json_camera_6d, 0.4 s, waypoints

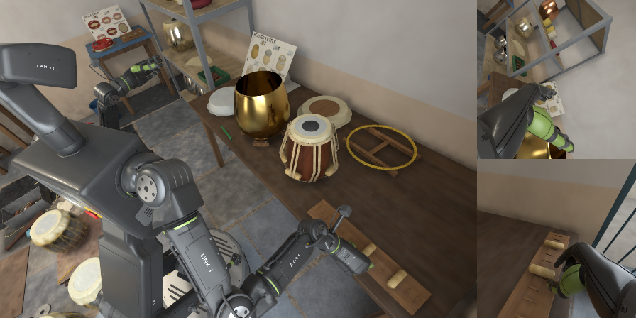R 388 305 689, 59 29 76, 53 57 -63, 15, tips 15 26 124, 15 68 125, 7 44 74, -10 40 66, -22 39 59. L -321 -380 850, 92 -39 -3, 21 58 -79, 96, tips 15 12 123, 21 -106 124, 4 -106 125, -13 -107 122, -28 -104 102. Base. Camera 821, -17 -65 -74
{"right": {"position": [0.388, 0.305, 0.689], "rotation": [0.609, -0.772, -0.183, 0.532, 0.568, -0.628], "gripper": 0.015, "thumb": [0.015, 0.026, 0.124], "index": [0.015, 0.068, 0.125], "middle": [0.007, 0.044, 0.074], "ring": [-0.010, 0.040, 0.066], "little": [-0.022, 0.039, 0.059]}, "left": {"position": [-0.321, -0.380, 0.850], "rotation": [-0.323, -0.718, -0.616, 0.214, 0.579, -0.787], "gripper": 0.096, "thumb": [0.015, 0.012, 0.123], "index": [0.021, -0.106, 0.124], "middle": [0.004, -0.106, 0.125], "ring": [-0.013, -0.107, 0.122], "little": [-0.028, -0.104, 0.102]}, "base": [0.000, 0.000, 0.000]}

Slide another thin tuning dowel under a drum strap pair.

{"right": {"position": [0.397, 0.313, 0.704], "rotation": [0.610, -0.771, -0.186, 0.534, 0.573, -0.622], "gripper": 0.015, "thumb": [0.014, 0.026, 0.124], "index": [0.015, 0.068, 0.125], "middle": [0.007, 0.044, 0.074], "ring": [-0.010, 0.040, 0.065], "little": [-0.021, 0.039, 0.059]}, "left": {"position": [-0.321, -0.380, 0.850], "rotation": [-0.324, -0.718, -0.616, 0.214, 0.579, -0.787], "gripper": 0.096, "thumb": [0.015, 0.012, 0.123], "index": [0.021, -0.106, 0.124], "middle": [0.004, -0.106, 0.125], "ring": [-0.013, -0.107, 0.122], "little": [-0.028, -0.104, 0.102]}, "base": [0.000, 0.000, 0.000]}
